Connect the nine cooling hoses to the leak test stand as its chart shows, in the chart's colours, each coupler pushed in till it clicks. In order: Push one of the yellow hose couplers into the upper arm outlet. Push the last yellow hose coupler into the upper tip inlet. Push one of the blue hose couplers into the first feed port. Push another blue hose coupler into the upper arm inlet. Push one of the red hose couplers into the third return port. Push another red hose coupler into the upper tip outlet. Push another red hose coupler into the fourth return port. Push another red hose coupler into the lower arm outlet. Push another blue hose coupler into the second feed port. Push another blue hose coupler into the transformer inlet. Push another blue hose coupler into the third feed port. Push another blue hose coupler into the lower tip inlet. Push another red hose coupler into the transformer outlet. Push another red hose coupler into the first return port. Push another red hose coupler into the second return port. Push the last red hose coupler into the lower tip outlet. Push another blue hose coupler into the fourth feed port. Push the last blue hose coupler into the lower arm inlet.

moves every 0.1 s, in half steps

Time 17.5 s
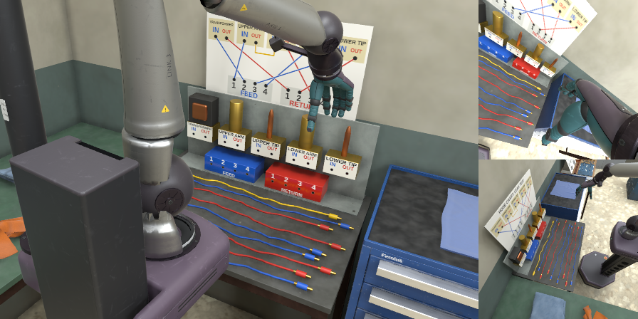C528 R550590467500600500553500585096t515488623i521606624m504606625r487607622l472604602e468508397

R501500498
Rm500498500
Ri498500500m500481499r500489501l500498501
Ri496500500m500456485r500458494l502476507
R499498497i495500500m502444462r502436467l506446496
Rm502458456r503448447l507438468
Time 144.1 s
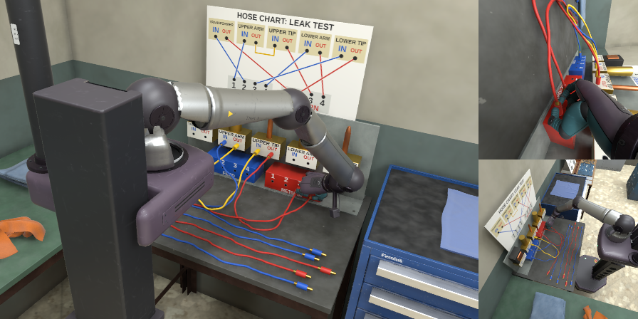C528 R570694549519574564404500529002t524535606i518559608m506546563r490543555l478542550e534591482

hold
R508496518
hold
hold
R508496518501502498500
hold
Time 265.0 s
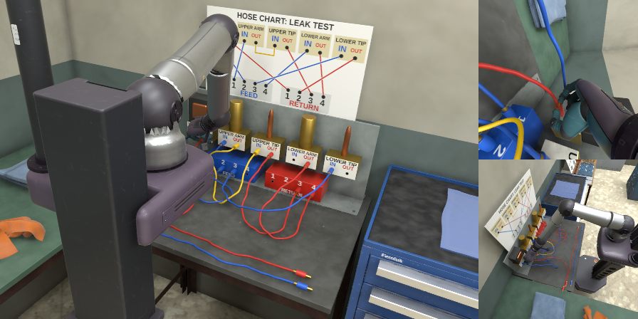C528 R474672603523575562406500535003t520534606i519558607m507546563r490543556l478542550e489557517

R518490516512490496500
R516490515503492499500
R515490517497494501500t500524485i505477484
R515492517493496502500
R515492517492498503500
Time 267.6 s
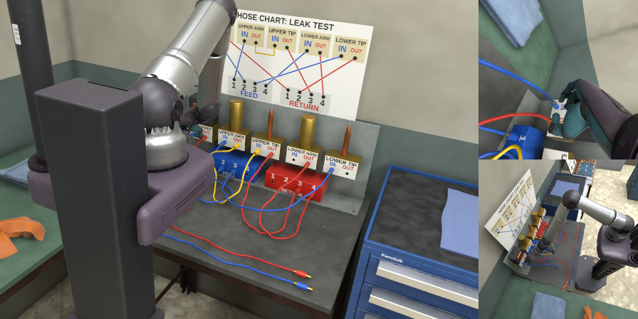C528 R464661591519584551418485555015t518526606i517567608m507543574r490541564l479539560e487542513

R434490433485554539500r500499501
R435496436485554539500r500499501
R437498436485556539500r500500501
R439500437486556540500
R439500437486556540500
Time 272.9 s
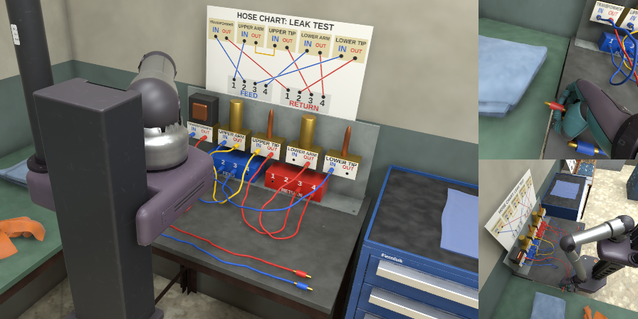C528 R404703536462590523553501585003t518533605i518558607m507543572r491540564l479539558e449583523

Rt502518491i504483490m500500497r499500497
Rm500500497l501501497
Ri503482489m500500497r500500497
hold
Rm500500497r500501497l500500498
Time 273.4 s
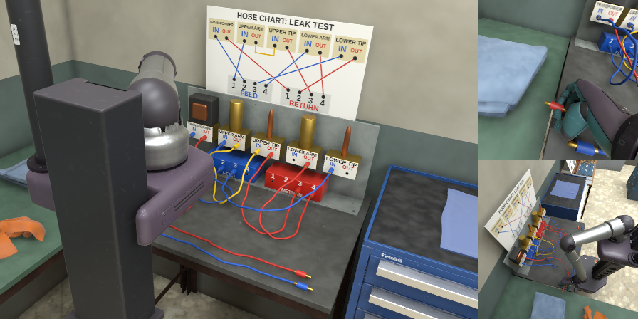C528 R404703536462590523553501585002t518534606i519558608m507544567r490540559l479540554e449583523

hold
Rm500500497l500501498
hold
Rm500501498r500501499l500501499
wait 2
R503478503m500501499r499501499l500501499
R506454511503502499500
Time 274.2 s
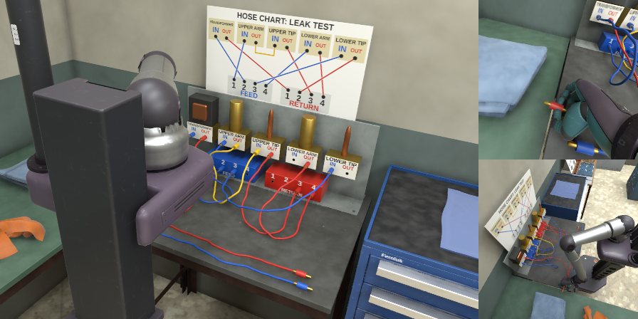C528 R404703536462590523553501585003t518534606i519558608m507545563r490542556l478541551e449583524

R512418520503506499500
R517392528500508500500
R519372533500508500500
R522362537500510500500
R534362535501514498500
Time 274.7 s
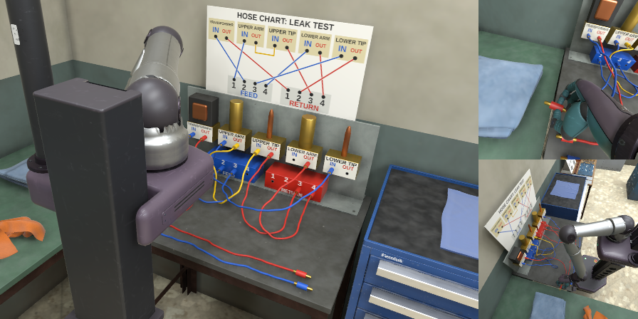C528 R407683541464590525557500582003t518534606i519558608m507545562r490543556l478542551e454564523

R550370532501518498500
R578398526499528497500
R604426520499536497500
R629458512499544497500
R640478506499546497500e570472485
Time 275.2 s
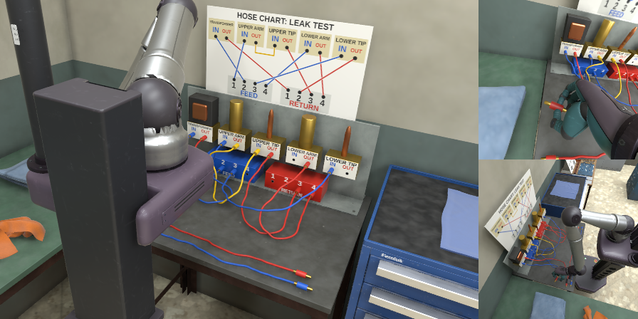C528 R419665547469590530569499572003t518534606i519558608m507545562r490543556l478542551e465545518

R645490503499548497500
R647494502499548497500
R647496502501550498500
R647496502501550498500
R647494502500550496500
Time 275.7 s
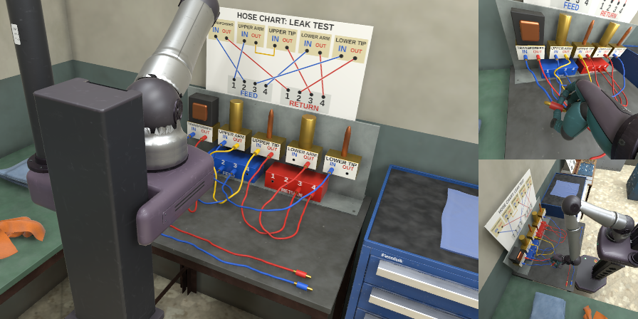C528 R451663548483591538590499543003t518534606i519558608m507545562r490543556l478542551e478541515

R647494502500548496500
R647496504500548496500
R645496503499550497500e564492474
R647496504499550497500
R647496504499550497500
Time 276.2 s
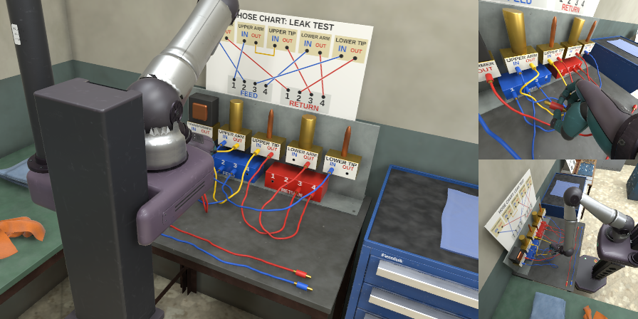C528 R479663549498591541599497512003t518534606i519558608m507545562r490543556l478542551e490539510

R647496502499548497500
R647496504499548497500
R645496503500548496500
R647496504500550496500
R644502505499550497500
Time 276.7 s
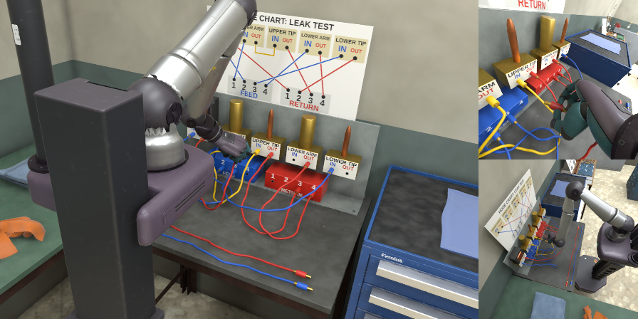C528 R508662550513591539598495480003t518534606i519558608m507545562r490543556l478542551e500539505

R641514508501548498500
R622544512501540498500
R599578517501530498500e536592518
R567610522499518497500e525616529
R542626525
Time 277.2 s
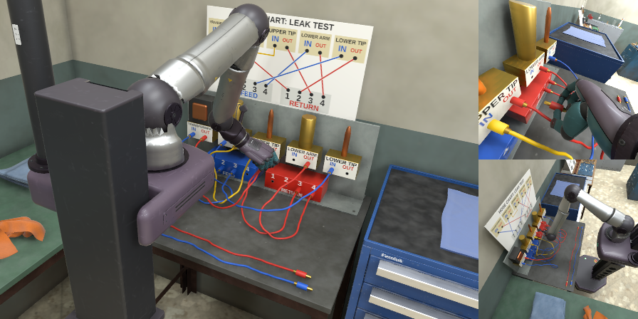C528 R531672553523591534589494456003t518534606i519558608m507545562r490543556l478542551e507550506

R524624522
R512612520
R507588514
R505566509
R504546506
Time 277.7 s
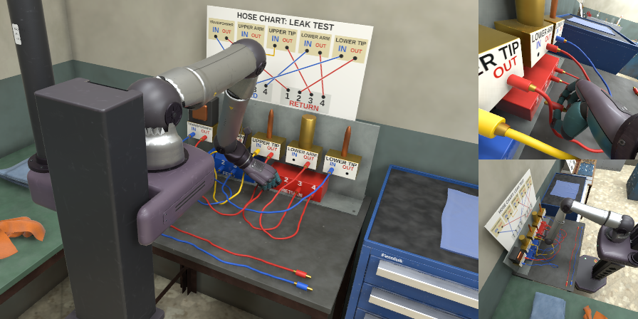C528 R534692557524591533589493454003t518534606i519558608m507545562r490543556l478542551e507570511

R503530503
R501518503
hold
hold
hold
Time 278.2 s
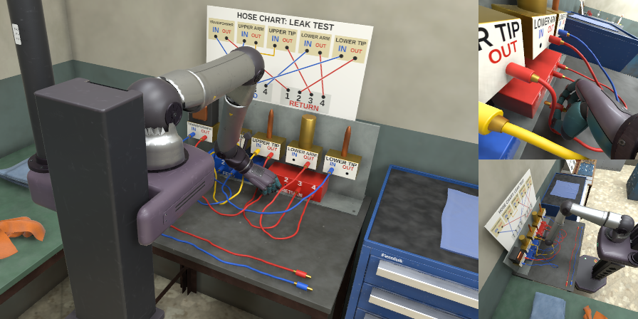C528 R535696558524591533589493455003t518534606i519558608m507545562r490543556l478542551e506574511

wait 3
R500498504505500498500
R501498509510500495500
R502498512
R503500510506500496500
R505498509503500497500
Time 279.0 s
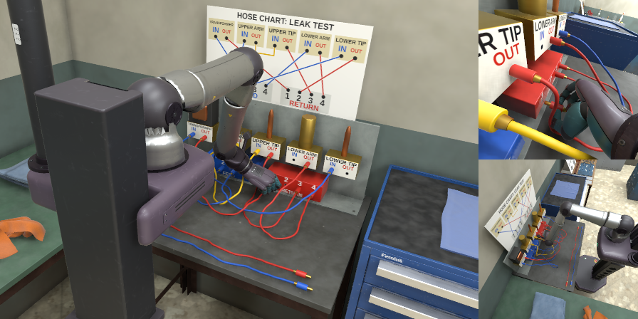C528 R535696559526589537589494454003t518534606i519558608m507545562r490543556l478542551e506575512

R506500507
R506498507
R504500506
R503498508
R503498508
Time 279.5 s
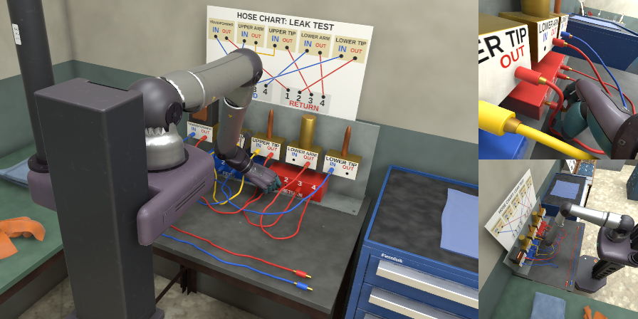C528 R536696561526589538589493454003t518534606i519558608m507545562r490543556l478542551e505576512

R504496506
hold
hold
Rt503521488i505478486
R505496510506502496500t503523485i505477483
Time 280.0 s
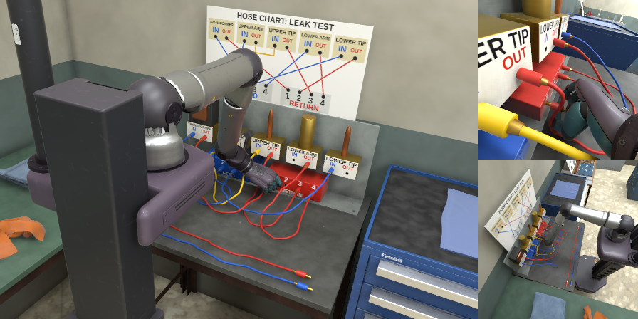C528 R536696561526589538589493454003t518534606i519558608m507545562r490543556l478542551e505576512

R506494517514502493500t503524485i505476483
R507494520519504490500
R508494523521504489500i506476482
R507494520521504489500
R506494522517504490500
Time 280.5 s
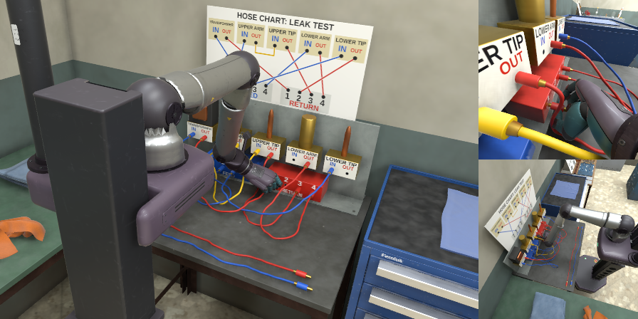C528 R537696563532583546587494451002t515535606i518558608m507545562r490543556l478542551e504578513

R509494521511504494500
R510494519503504497500
R512492520497504501500
R512492520493502502500
R512492520492502503500
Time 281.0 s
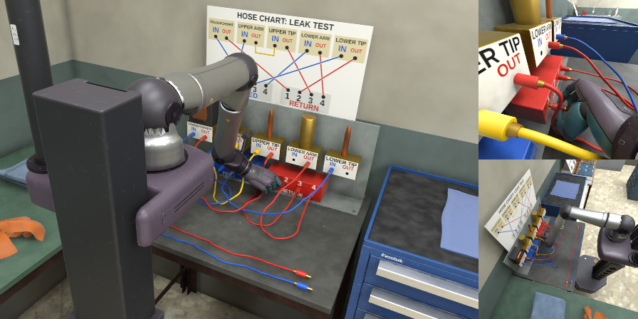C528 R537696563534582546586493449002t514535605i518558608m507545562r490543556l478542551e503579513

R510492519492500503500
R510492519491500505500
R512492520492500503500
R510494519495500502500
R510494517
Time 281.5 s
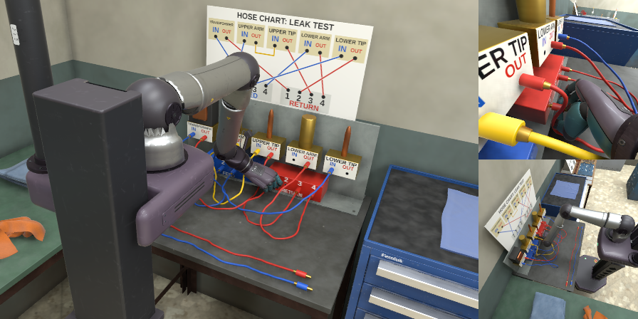C528 R537695564532585542585493449002t513535605i518558608m507545562r490543556l478542551e504578513

hold
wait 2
R510496519
R512496520500500500500
R512494520495500502500
R512492520492500503500
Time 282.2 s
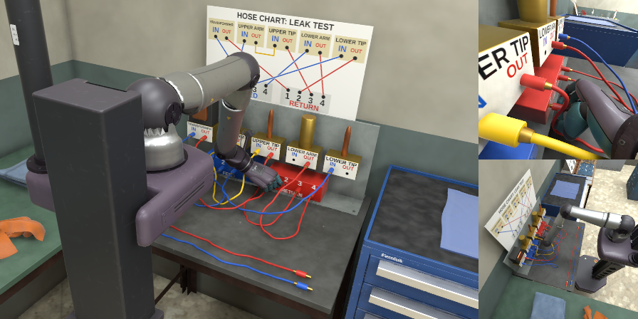C528 R537695564531586541585493449002t513535605i518558608m507545562r490543556l478542551e504578513

R509492521495502502500
R507494520500506500500
R507496520506506496500
R509500521511502494500
R512500520511494494500
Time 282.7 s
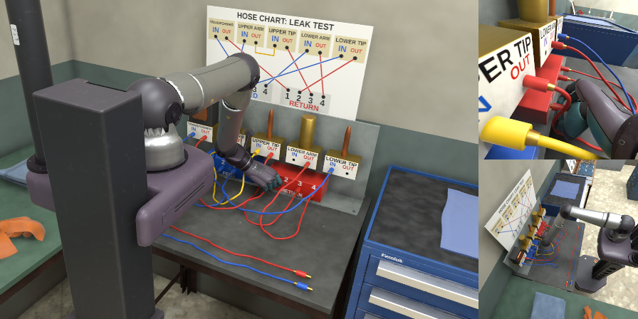C528 R538695564532586540584493446002t512535605i518558608m507545562r490543556l478542551e504579513

R513500516508490497500
R512496513500488500500
R513494516492490503500
R512494518492496503500
R512496520496502500500
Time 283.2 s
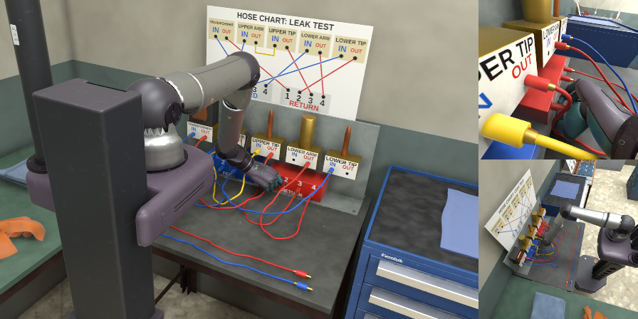C528 R538695565530586541587493451002t513535605i518558608m507545562r490543556l478542551e504578513

R510496519500504500500
hold
R510496519
hold
R510496519501500498500
hold
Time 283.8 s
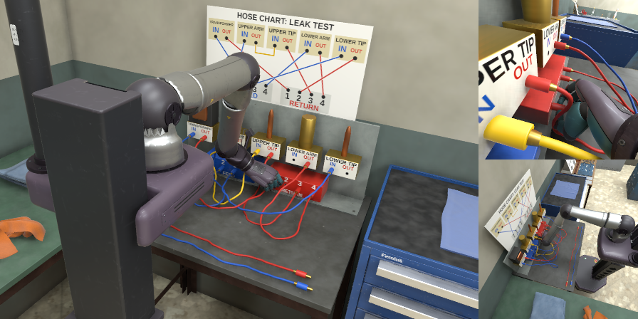C528 R538695565531586540586493449002t513535605i518558608m507545562r490543556l478542551e504579513

hold
R503498503500498500500
R503496503500496500500t507517491i504482488m500499503r500499502l500499501
R503496499500494500500t505504498i501497496m500498507r500498507l501498505
R500496496t504493501i499508499m500499507r500498506l501499506
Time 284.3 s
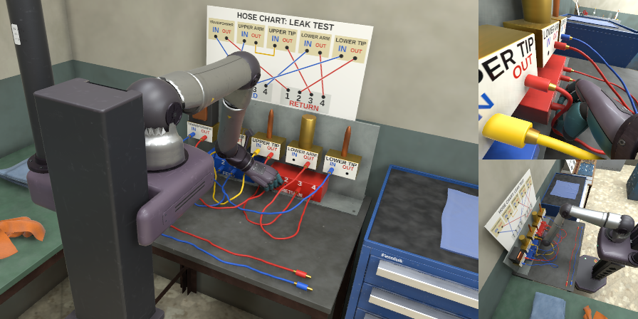C528 R538695565530586540586493450002t514535606i518559608m507544565r490541558l478541552e504578513

R501496496500496500500t504491502i499509500m500499508l501498507
R500494494500496500500t503490502i499509501m499500506r500500502
R496476488500496500500t502493501i499504501r500500502
R494450483500496500500i500501500
R492410477500494500500i500499500r500500502l500500501
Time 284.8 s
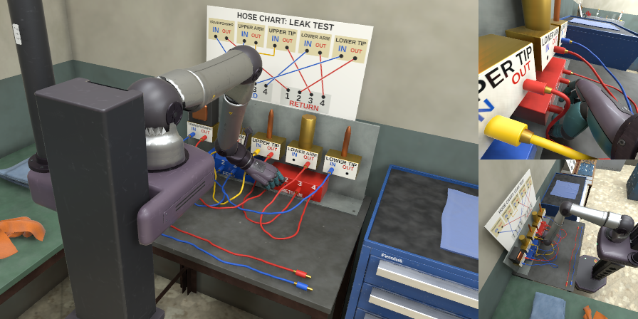C528 R537692564529586541588493453018t518523607i517569608m506543574r490540564l479539559e505574512

R486376469499492502500t501500499r500500502
R474350462499486502500
R456344455497480503500t501501499
R418370452496470505500t501502500
R381410453495458507500
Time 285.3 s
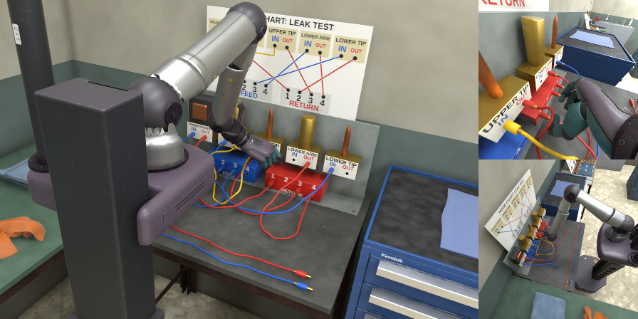C528 R531667557524587543592494462017t517524607i517568608m506543574r490540565l478539560e505547506

R347452457494448509500t501503500
R330480461494444509500t500502500
R323494464494442509500t499501500e457476511
R322500466494442509500
R322502466494440509500
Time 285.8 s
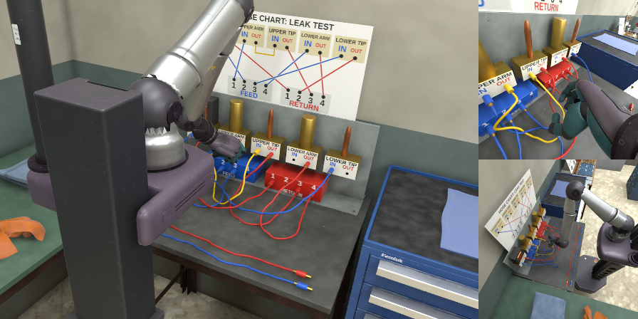C528 R495662550501590544600498501015t517526607i517568608m506543574r490540565l478539560e497537506

R322504466494440509500
R321504468494440509500
R321504468494440510500
R321504468494440510500e440510526
R321504468494440510500e440514526
